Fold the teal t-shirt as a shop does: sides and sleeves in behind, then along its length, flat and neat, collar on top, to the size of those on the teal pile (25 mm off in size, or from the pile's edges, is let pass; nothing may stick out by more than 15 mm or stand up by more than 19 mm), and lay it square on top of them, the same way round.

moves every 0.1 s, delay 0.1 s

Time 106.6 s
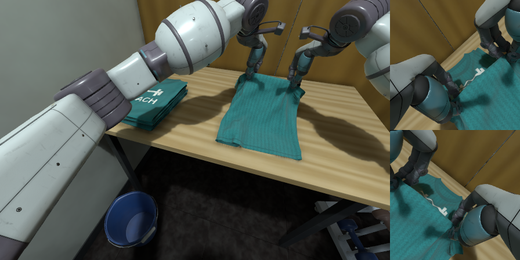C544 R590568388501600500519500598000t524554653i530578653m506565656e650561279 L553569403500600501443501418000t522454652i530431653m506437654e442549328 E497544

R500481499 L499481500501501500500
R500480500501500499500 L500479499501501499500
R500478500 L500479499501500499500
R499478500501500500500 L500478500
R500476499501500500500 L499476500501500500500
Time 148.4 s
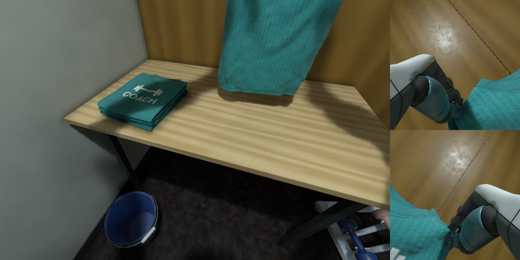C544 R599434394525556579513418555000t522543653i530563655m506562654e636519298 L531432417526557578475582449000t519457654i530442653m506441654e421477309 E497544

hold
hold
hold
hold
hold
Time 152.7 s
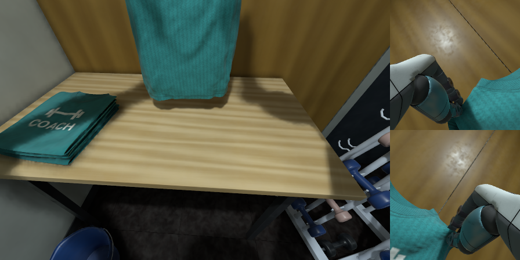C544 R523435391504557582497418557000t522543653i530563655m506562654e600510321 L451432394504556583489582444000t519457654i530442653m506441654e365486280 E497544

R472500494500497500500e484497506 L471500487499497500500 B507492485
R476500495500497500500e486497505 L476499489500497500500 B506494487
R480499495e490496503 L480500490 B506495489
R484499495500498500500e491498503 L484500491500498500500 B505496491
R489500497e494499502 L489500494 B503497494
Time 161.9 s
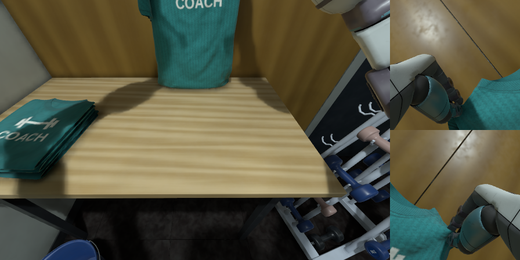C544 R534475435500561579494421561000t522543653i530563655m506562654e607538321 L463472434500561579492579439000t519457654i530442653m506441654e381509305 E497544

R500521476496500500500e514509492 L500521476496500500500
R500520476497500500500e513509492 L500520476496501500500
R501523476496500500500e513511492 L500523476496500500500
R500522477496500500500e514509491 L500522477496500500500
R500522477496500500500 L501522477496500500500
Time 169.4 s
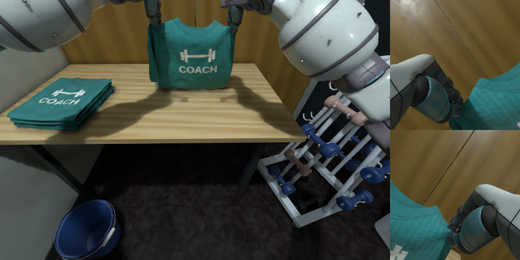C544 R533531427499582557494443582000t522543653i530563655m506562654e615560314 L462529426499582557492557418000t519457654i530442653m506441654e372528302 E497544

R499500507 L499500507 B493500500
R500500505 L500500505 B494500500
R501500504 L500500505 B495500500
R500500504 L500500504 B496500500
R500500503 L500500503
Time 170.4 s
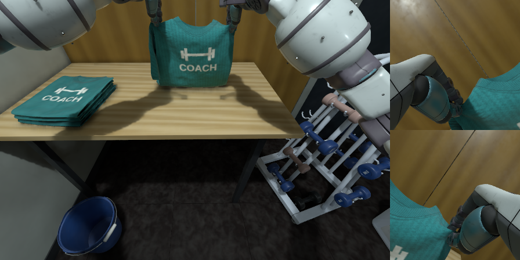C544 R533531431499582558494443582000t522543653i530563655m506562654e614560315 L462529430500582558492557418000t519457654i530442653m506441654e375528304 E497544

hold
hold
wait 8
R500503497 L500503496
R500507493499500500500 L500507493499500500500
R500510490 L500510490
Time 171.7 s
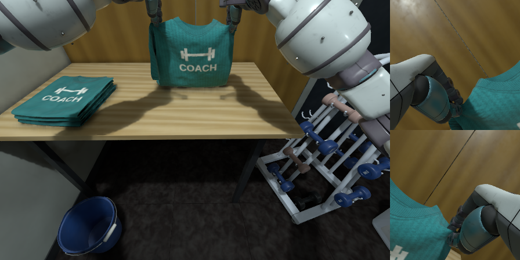C544 R533532430499582557494443582000t522543653i530563655m506562654e614561314 L462530429500582557492557418000t519457654i530442653m506441654e374529303 E497544

R501511488499500500500 L499512488499500500500
R500513486 L499514486
R500514485498500500500 L500515485498500500500
R500516484 L501517483e491505493
R501518483498500500500 L500518482498500500500e490505492
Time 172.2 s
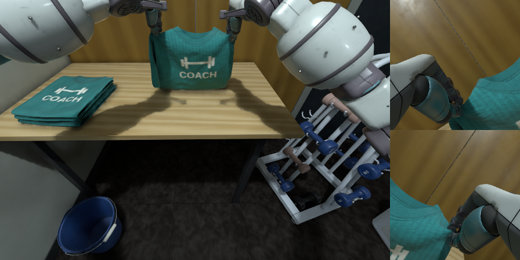C544 R533539423499583556494444583000t522543653i530563655m506562654e618565310 L462537422500583556492555417000t519457654i530442653m506441654e369532300 E497544

R501518481498500500500 L500519480498500500500e492506493
R501518480498500500500 L500520479498500501500e491506492
R501520479498500500500 L500521479497500501500
R500521479497500500500e511507489 L500522478497500500500
R500521479e511506489 L500522478498500500500
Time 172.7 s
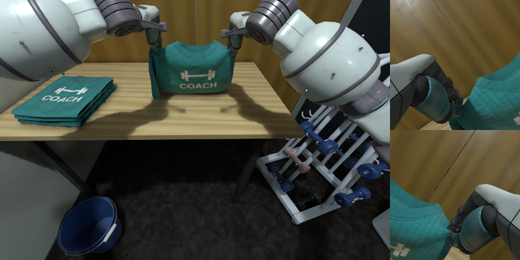C544 R534550412499585553494447584000t522543653i530563655m506562654e624570305 L462548410499585553492553415000t519457654i530442653m506441654e364536295 E497544

R500521478498500499500e511507488 L500522477498500500500
R500522478497500500500 L501522477497500500500
R501520478497500500500 L500521477497500500500
R500521478497499500500 L500523477497500500500
R500521478497500500500 L500521478497500500500e493505492
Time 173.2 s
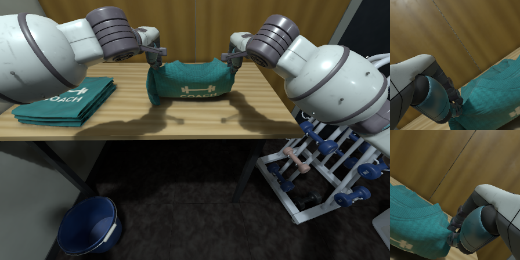C544 R534562400499587550494450586000t522543653i530563655m506562654e630575298 L462560398500587550492549413000t519457654i530442653m506441654e359542290 E497544

R501520479497500500500 L500520478497500500500e493504492
R500519480497500500500 L500520478497500500500e495505493
R500517481497500500500 L500520479497500500500
R500517481 L500517481498500501500
R500516483498500500500 L500516482498500501500
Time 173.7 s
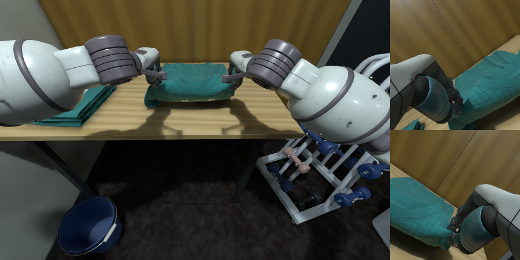C544 R534572389499589546494454589000t522543653i530563655m506562654e634579292 L462571386500589546492546411000t519457654i530442653m506441654e356546286 E497544

R500515484497500500500e506502493 L501515483498500500500
R501513486 L500513486498500500500
R501511487498500499500 L500513487498500500500
R500510489498500500500 L500510489498500500500e497501496
R499507491498500500500 L500508491e498499497
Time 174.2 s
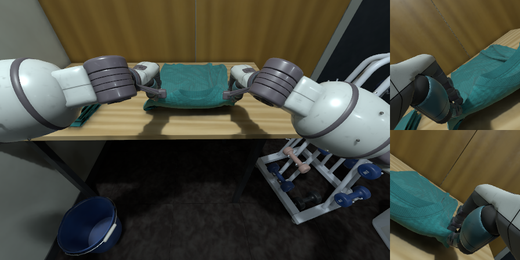C544 R534580381500590543494457590000t522543653i530563655m506562654e637580288 L463579377500590543492543410000t519457654i530442653m506441654e354548283 E497544

R500504495 L500504495
L500502498499500500500
hold
hold
hold
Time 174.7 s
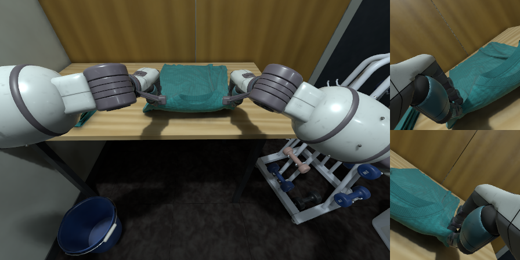C544 R534582379500591542494458591000t522543653i530563655m506562654e637581287 L463580375500591542492542410000t519457654i530442653m506441654e353548283 E497544

hold
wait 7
R500502498502500500500 L500502497502500500500
R500504495503500500500 L500505495503500500500
R500507493504500500500 L500508492504500500500
R500508491505500500500 L500510490505500500500
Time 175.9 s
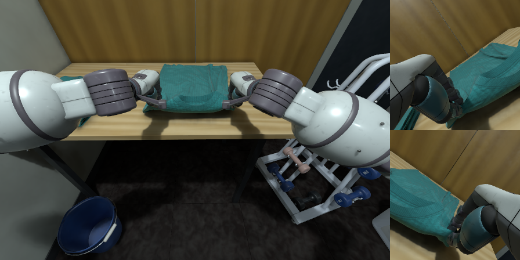C544 R534583377500589545494455589000t522543653i530563655m506562654e638582285 L463582373500589546492545411000t519457654i530442653m506441654e353551281 E497544

R500509489506500500500 L500511488506499500500
R500509488506500500500 L500512487506499500500
R500510487507499500500 L500513486506500501500
R500511487507499500500 L500514485507500501500e494511491
R500511485507500501500 L500513484507500500500e496511491
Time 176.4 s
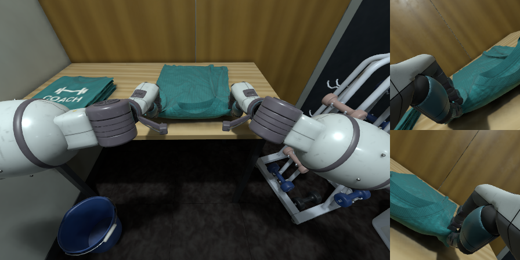C544 R534588371499583556493444583000t522543653i530563655m506562654e641587277 L463588366499583556492556417000t519457654i530442653m506441654e351557277 E497544

R500511485507500501500 L500513484507500500500e497513491
R500511485507500500500e506506485 L500512484507500500500e497513491
R500511485506500500500e505505486 L500512485506500500500
R500509485505500500500e504506487 L500512485505500500500
R500510485505500500500e504507487 L500511486505500500500
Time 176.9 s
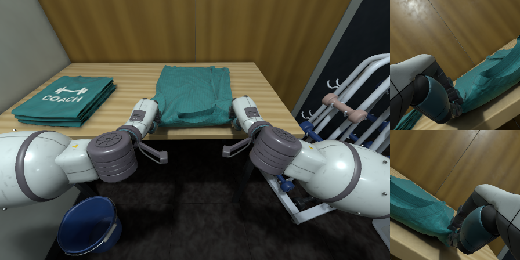C544 R534594363499576565494435575000t522543653i530563655m506562654e645591269 L463594358499576565492565425000t519457654i530442653m506441654e349564272 E497544

R500508486504500500500 L500510487504500500500
R501507488504500500500 L500508488504500501500
R501506490503500500500 L500507491503499501500
R500505492502500500500 L500505493502499500500
R500503496501500500500 L500503496
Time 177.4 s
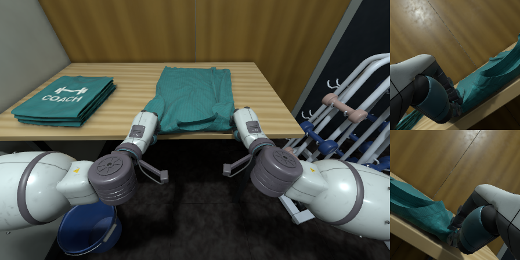C544 R534597357498571570494430571000t522543653i530563655m506562654e646593263 L463598352498571570492570429000t519457654i530442653m506441654e348569269 E497544

L500501498501500500500
R500500500
hold
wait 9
R500500500501500500500
R500500500503500500500 L500500500503500500500
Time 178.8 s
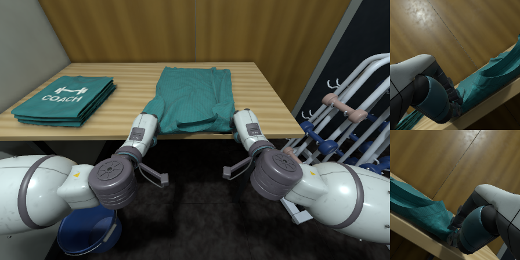C544 R534597357498571571494429570000t522543653i530563655m506562654e646593263 L463598352499570571492571430000t519457654i530442653m506441654e348569269 E497544

R500500499506500500500 L500501500506500500500
R500500498508500500500 L499501499508500500500
R500500498510500500500 L499500499510500500500e500506496
R500500499512501500500 L500500500512500500500
R500501499513500500500e498509490 L500501500513500500500
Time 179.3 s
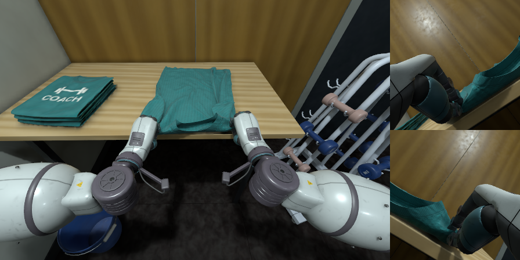C544 R534597357499562578494422562000t522543653i530563655m506562654e646596259 L463598352499562579492578438000t519457654i530442653m506441654e349572267 E497544

R500502499514500500500 L500502500514500500500
R500501499515500500500 L500501500514500500500
R500501499514500500500e497509493 L499501499514500500500
R500501499514500500500 L499501499514500500500
R499501500513500500500 L500502500512500500500e505508501
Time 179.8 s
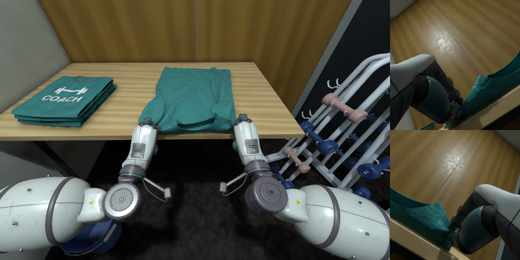C544 R534596357499540592494409540000t522543653i530563655m506562654e645601254 L463597352499540592492591460000t519457654i530442653m506441654e350579265 E497544

R499501500511500500500 L500501501511500500500
R500501500509500500500 L500501500509500500500
R501501500507500500500 L500501500507500500500
R500500500504500500500
hold
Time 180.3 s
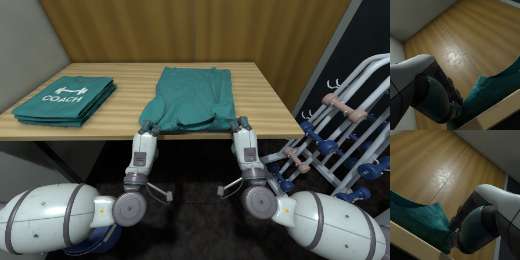C544 R534596357499521598494402521000t522543653i530563655m506562654e643605252 L463597352499522598492597478000t519457653i530442653m506441654e352583265 E497544

L500500500
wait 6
R500499500t501514496i499492497m500499499 L500499500t504485495i499504498m500500499
Rt500500499i500508500m500512501 Lt503499498i500488502m500486501
R500499500t500487500i500520501m500525502 L500498500t502513499i500474502m500476501
R500499500t500483500i500522500m500520500 Lt502517500i500472500
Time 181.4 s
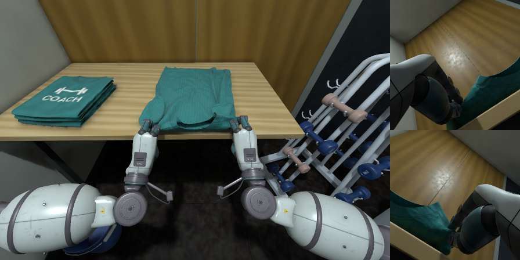C544 R534595357499521598494402521012t522541653i530572655m506575655e643605252 L463597352499522598492597478009t521459652i530431655m506427654e352583265 E497544

R500498500t500485500i500519499m500515499 L500499500t500516501i500479499m500484500
Rt500493500i500509499 L500499500t500507500i500491499m500491500
R500499499t500498500m500503500 L500499499t500502500
R500499498 L500499498
R500499498 L500499498
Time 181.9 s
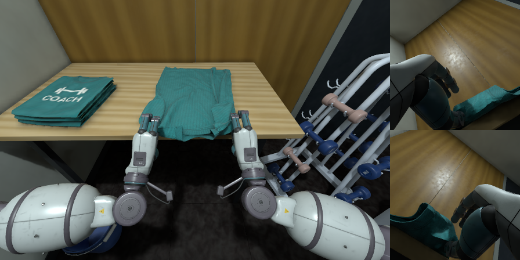C544 R534595357499521598494402521043t522526653i530590655m505590654e643605252 L463596352499522598492597478042t521473653i530411654m506411654e352583265 E497544

R500499497 L500499497
R501499495 L500499496
R501498494 L500499494
R500498492 L500499492e499499499
R500498490e502498499 L500498489e498498498
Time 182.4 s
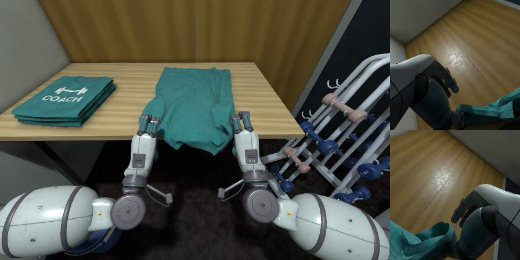C544 R534594354499521598494402521043t522526653i530590655m505589655e644605251 L463596349499522598492597478042t521474653i530411654m506411654e351583264 E497544

R500498487e503498497 L500497487e498500497
R500497485e503498495 L500497485e498501495
R500496482e503498494 L500496483e497500493
R500494481e504497493 L500495481e497500494
R500493482e504498493 L500494481e497500494
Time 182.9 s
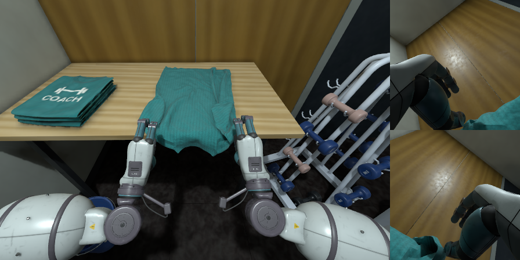C544 R534592345499521598494402521043t522526653i530590655m505589655e646603248 L463593340499522598492597478042t521474653i530411654m506411654e350583261 E497544

R500496489e502499496 L500496488
Re500500499
R500500500
L500500501
hold
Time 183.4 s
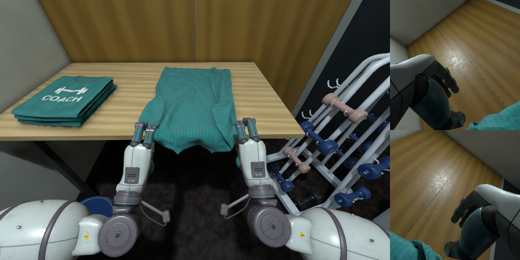C544 R534590342499521598494402521043t522526653i530590655m505589655e647603247 L463592337499522598492597478042t521474653i530411654m506411654e349583260 E497544

hold
hold
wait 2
R501495501498501500500t500499500i500501500m500501500 L500495501498500500500t500501500i500499500m500498500
R501489502495501500500t500497500i500503500m500504500 L499489503496500500500t500504500i500496500m500496500
R501485502493500501500 L499484503493500500500
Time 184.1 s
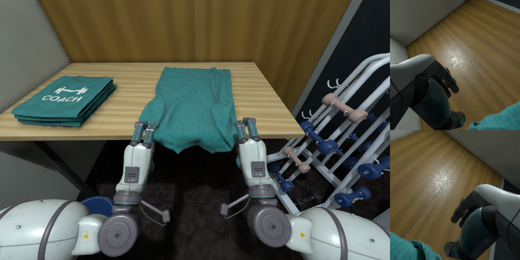C544 R535589342499523597494403523044t522526653i530590655m505590655e647602247 L463591338499524597492597476044t521474653i530410654m506410654e348581260 E497544

R502484503492500500500 L499482504492500500500
R501488502494500500500 L499482505492500500500
R500495501 L500489504494500500500e498489504
Le500494504
hold
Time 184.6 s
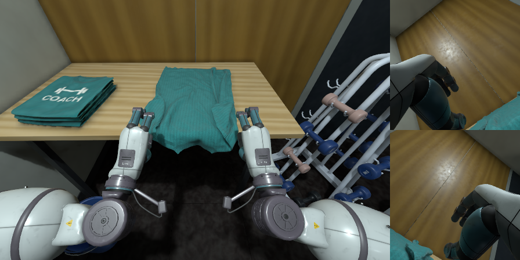C544 R535584343499532595495405532049t521524653i530593655m505593655e648600249 L463584340499535593492593465050t521477653i530407654m506407654e347576262 E497544

hold
hold
R501498507497500500500e502493506 L498497507498500500500
R503495515495500500500e503489511 L497494515496500500500
R504492520493500500500 L496492521494500500500
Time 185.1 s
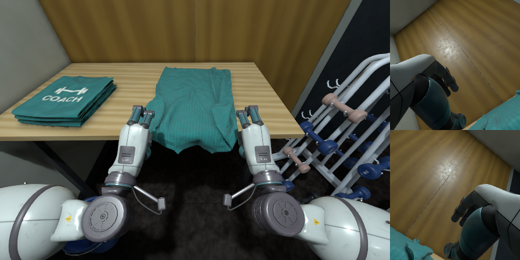C544 R536583347499535594495407535049t521524653i530593655m505593655e648598252 L462583343499538593492592462050t521477653i530407654m506407654e346574263 E497544

R505491522491500500500 L495492523492500500500
R505488524489499500500 L494488525491500500500
R506487526488499500500 L494488527489500500500e496478507
R506487528487500499500 L494487528488500500500e497475509
R507487528486500499500 L493485529488500500500e497475508
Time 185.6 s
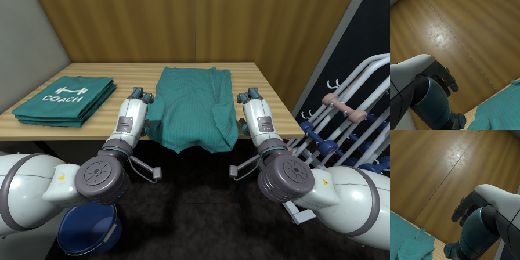C544 R539578360499554584494416554049t521524653i530593655m505593655e649590261 L459578357498554584492584446050t521477653i530407654m506407654e345564266 E497544

R507485527485500500500 L492485527487501500500e498475506
R507484525485500500500 L492484525485501500500e498474506
R506484524484500500500 L492483525484500500500e501473509
R507484524484500500500 L492483525484500499500e500473508
R507484524484500500500 L492484524484500499500e502474509
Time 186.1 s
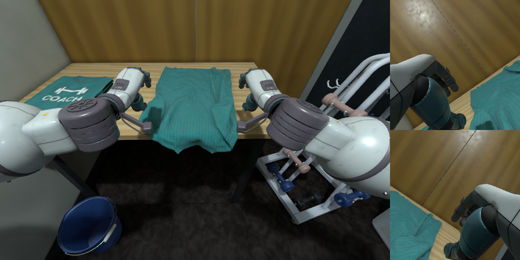C544 R542571373500576566494435575049t521523653i530593655m505593655e647579274 L454570371499575566492566425050t521477653i530407654m506407654e345550270 E497544

R506485523484500500500 L492484523484500500500e504476511
R505485522484500500500 L493484522485500500500e506477512
R506485520485500500500 L494485520485500500500
R506486518485500500500 L495485518485500499500
R505487516486500500500 L495486516486500499500
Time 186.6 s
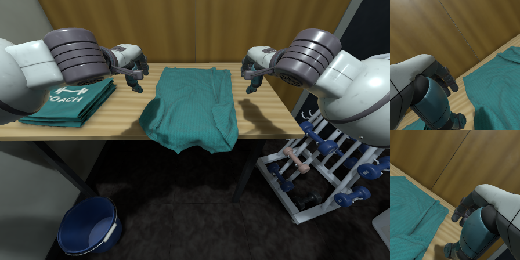C544 R546564384500591540494460591049t521523653i530593655m505593655e642570287 L450563382499591541493541409050t521477653i530407654m506407654e348538277 E497544

R504487514487500500500e491484519 L495487514487501500500
R504488511488500500500 L496489512488501500500
R504489509489500500500 L498490509489500500500
R503491507491500500500 L499491507490500500500
R503493506493500500500 L498492506492500500500e507489508
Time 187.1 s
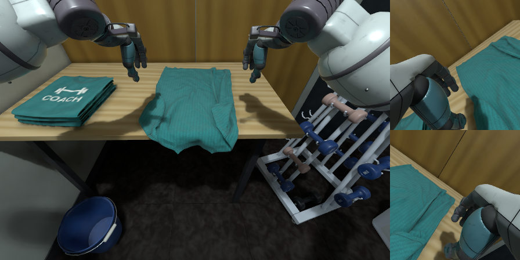C544 R548558388500598519493481598049t521523653i530593655m505593655e636562296 L449558387500598520492520402050t521477653i530407654m506407654e353531284 E497544

R502495504494500500500 L499494504494500500500e505492506
L499496502e503495503
R501499500499500500500
R500499500
hold
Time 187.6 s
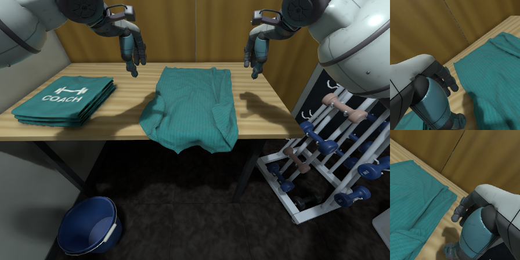C544 R548556389500599514493486599049t521523653i530593655m505593655e634561299 L448556388500599514492514401050t521477653i530407654m506407654e355529285 E497544

hold
hold
B503500500
B511500499
B523500498
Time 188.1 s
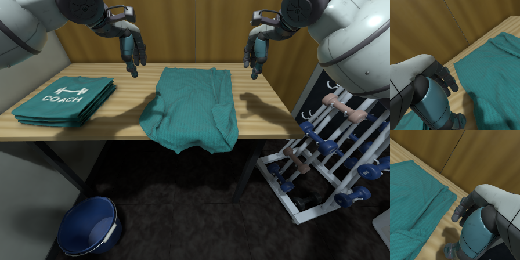C544 R548556389500599514493486599049t521523653i530593655m505593655e634561300 L448555388500599515492515401050t521477653i530407654m506407654e355529286 E497544

B535500497
B545499497
L500503504 B553499496
B560499496
B563499495
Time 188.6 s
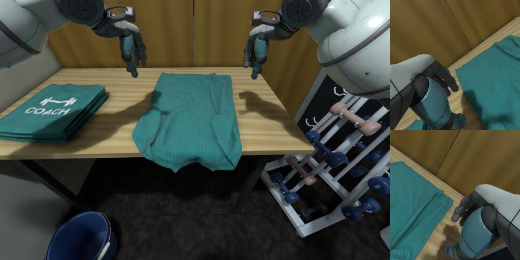C544 R548556389500599514493486599049t521523653i530593655m505593655e634561299 L448556388500599515492515401050t521477653i530407654m506407654e355529286 E497544

B565499495
B564500495
B560500496
B555499496
B547499496
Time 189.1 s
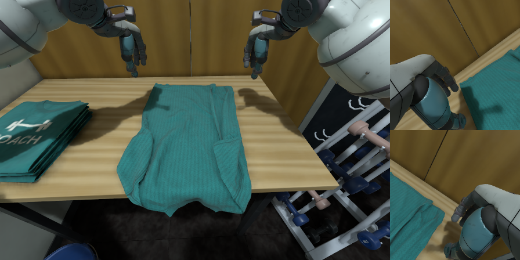C544 R548557389500599514493486599049t521523653i530593655m505593655e635561298 L448556388500599514492514401050t521477653i530407654m506407654e355529285 E497544

B538499497
B527500498
B516500499
hold
hold
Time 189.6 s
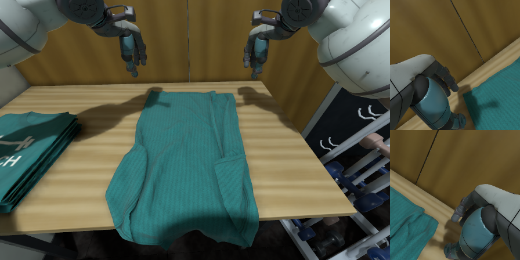C544 R548557389500599513493487599049t521524653i530593655m505593655e634561298 L448556388500599514492514401050t521477653i530407654m506407654e355529285 E497544

hold
hold
hold
hold
hold
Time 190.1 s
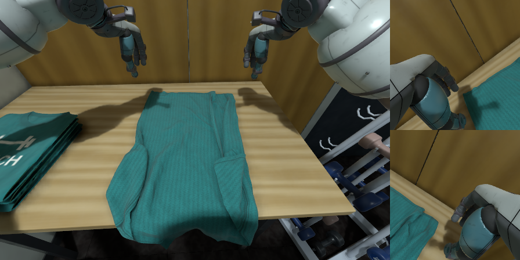C544 R548556389500599514493486599049t521523653i530593655m505593655e634561298 L448556388500599514492514401050t521477653i530407654m506407654e355529285 E497544

hold
R500501502500498500500 L499501502500502500500
R500502506500495500500 L498503506500505500500
R500503508499493499500 L498504509499507501500
R500504509499492499500 L497504510499508501500
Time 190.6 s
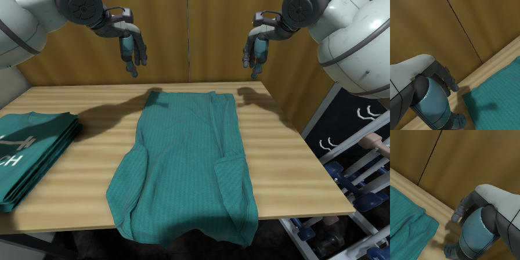C544 R548557391499599513487487598049t521523653i530593655m505593655e634561299 L448557390500599514486514402050t521477653i530407654m506407654e355530285 E497544

R500505509499491499500 L497504511499509501500
R500505510499490499500 L497506512499510501500
R500506511499488500500 L498507512499511500500
R500508512499487500500 L498509514499512500500
R499510513499487499500 L498510515499513501500
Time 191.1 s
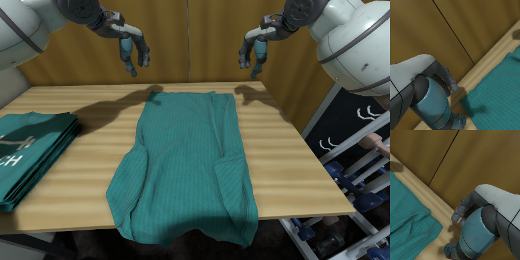C544 R548560397499599511467489594049t521523653i530593655m505593655e634562299 L446561396501599511466511406050t521477653i530407654m506407654e356532287 E497544

R498511514499487499500 L498511515499514501500e505503506
R498512514499486499500 L497512515499514501500
R498512513499485499500 L497513516499514501500
R498513513499485499500 L499514516499514501500
R498514514498485499500 L500516515498515501500
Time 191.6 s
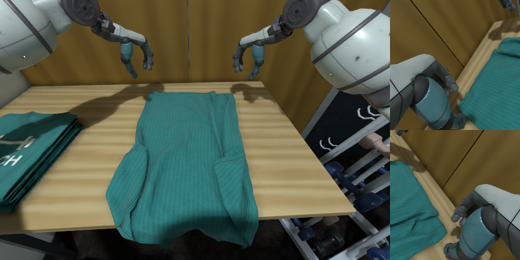C544 R547566404499600508442492581049t521523653i530593655m505593655e630564302 L445567405501600508442507419050t521477653i530407654m506407654e360535291 E497544

R497515514498485499500 L499516515498515501500
R496515513499485499500 L499517516499515501500
R496516512499485499500e488501509 L499517515499515502500
R496516512498486498500e487499510 L500516514499514502500
R496515512498486499500 L501516513499514501500
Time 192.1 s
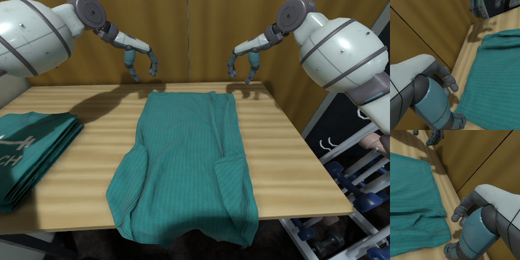C544 R545575411499600505422496562049t521523653i530593655m505593655e623565307 L445577412500600505421503438050t521477653i530407654m506407654e368541299 E497544

R496516511499486499500 L501517513499514501500e519506515
R495516511499487499500 L501517513499513501500
R496516510498488499500 L502517512499512501500
R496516508498489500500 L502518510499511501500
R496516508499489500500 L502517510499510501500
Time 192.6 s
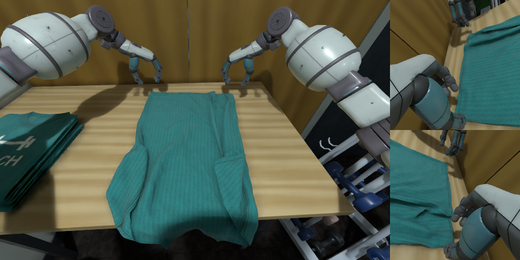C544 R543583416500600502410499543049t521523653i530593655m505593655e615566312 L446585418500600502410501457050t521477653i530407654m506407654e377545306 E497544

R496515507499490499500 L502515508499509500500
R496513506499492499500 L502514507499508500500
R497511505499493500500 L501512506499507501500
R497508504500494500500 L502509505499506501500
R499504502
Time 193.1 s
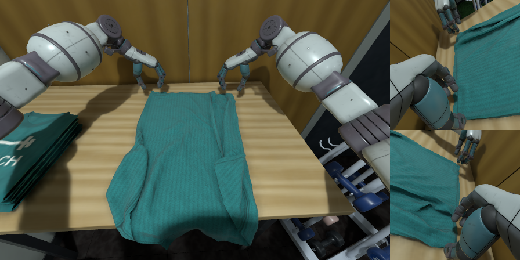C544 R541591420500600500404500526049t521523653i530593655m505593655e606567317 L447593422500600500404500473050t521477653i530407654m506407654e389548313 E497544

R500501500
hold
L500500500
R500501500 L500502500
R500504500 L500504500
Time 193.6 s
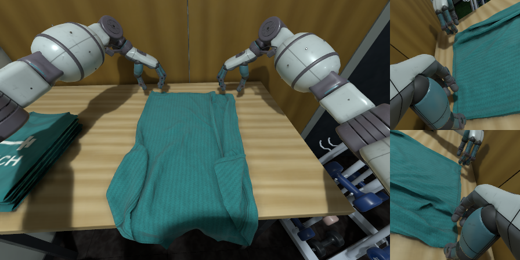C544 R541591420500600500403500526049t521523653i530593655m505593655e606567317 L447594422500600500404500474050t521477653i530407654m506407654e389549313 E497544

R500506500 L499506499
R501509499 L499509498
R501511499 L499511498
R501512499 L499512498500501500500e497502498
R501512499499500500500 L499512498
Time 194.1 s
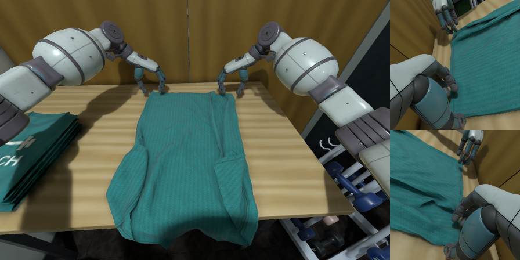C544 R541596419500600500403500526049t521523653i530593655m505593655e606570316 L446599421500600500403500474050t521477653i530407654m506407654e388550312 E497544

R501510499 L499510498
R500507499 L500508498
R500504499
hold
hold
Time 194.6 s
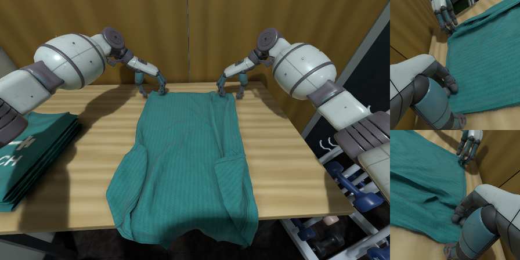C544 R541599419500600500403500526049t521523653i530593655m505593655e607571316 L446602421500600500403500475050t521477653i530407654m506407654e387552312 E497544

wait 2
R500501500 L500501500
R500502500 L500502500
R500503500 L500503500
R500504500 L500504500
R500504500 L500504500
